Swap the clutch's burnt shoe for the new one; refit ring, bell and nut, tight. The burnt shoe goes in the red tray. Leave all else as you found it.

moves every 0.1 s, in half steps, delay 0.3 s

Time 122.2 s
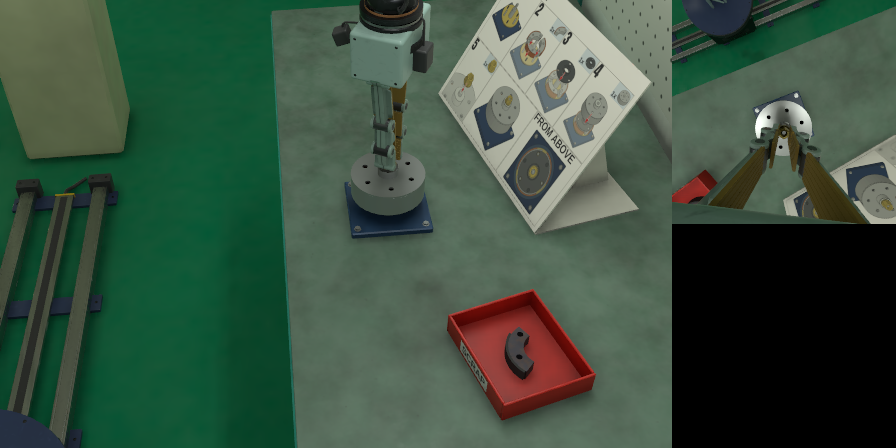C543 R514721524500600500555500584018e432554502

R500500500500582500500
R500500500500582500500
R500500500500582500500
R500500500500584500500
R500500500500584500500
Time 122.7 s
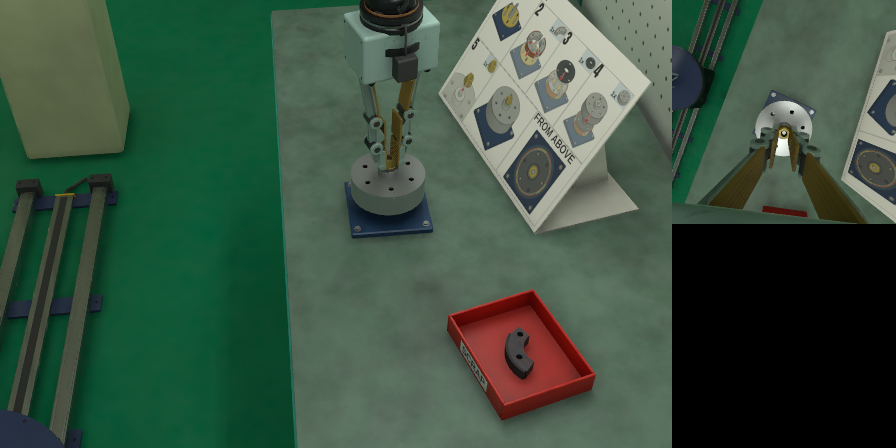C543 R514721524500600500598500521018e432554502

R500500500500582500500
R500500500500582500500
R500500500500582500500
R500500500500576500500
R500500500500564500500
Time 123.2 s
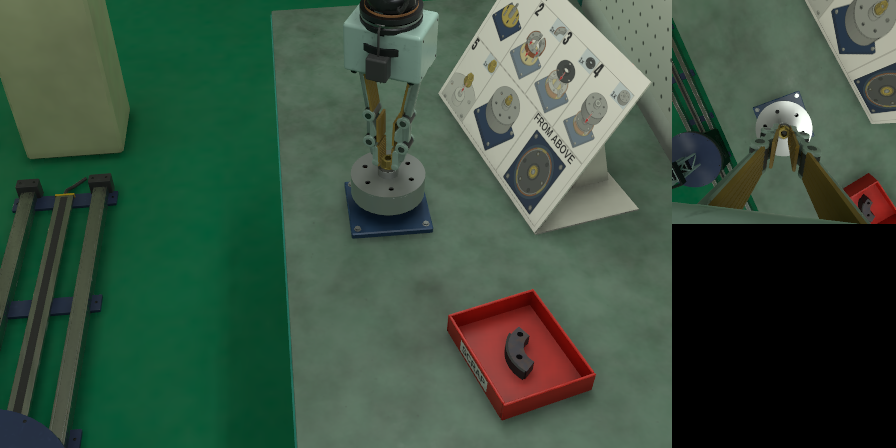C543 R514721524500600500585500447018e432554502

R500500500500544500500
R500500500500522500500
hold
hold
R500500500500498500513
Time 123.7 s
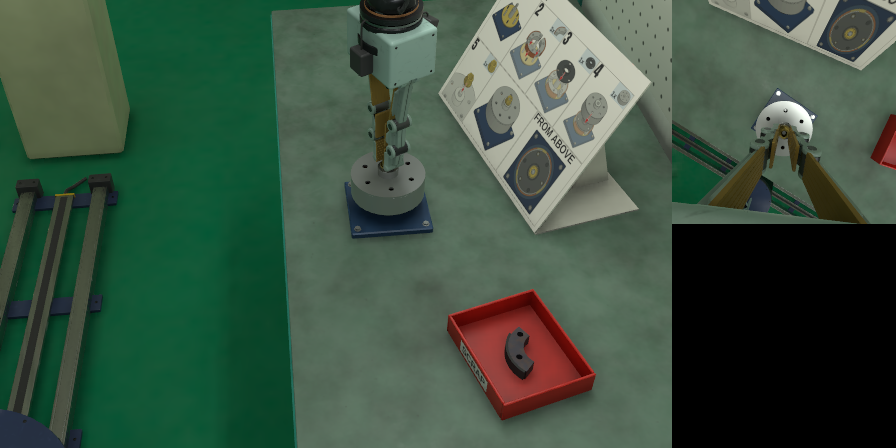C543 R514721524500600500549500413018e432554502

hold
hold
hold
R500500500500496500500
R500500500500478500500
R500500500500456500500
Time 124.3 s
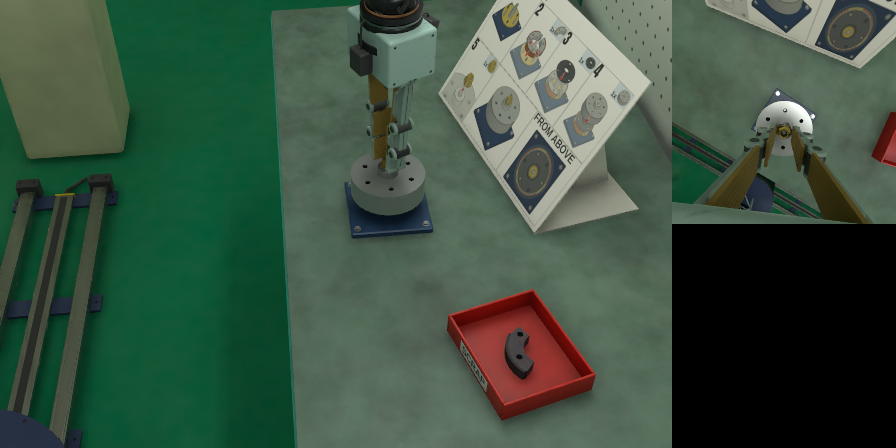C543 R514721524500600500549500413031e432554502

R500500500500436500500
R500500500500424500500
R500500500500418500500
R500500500500418500500
R500500500500416500500
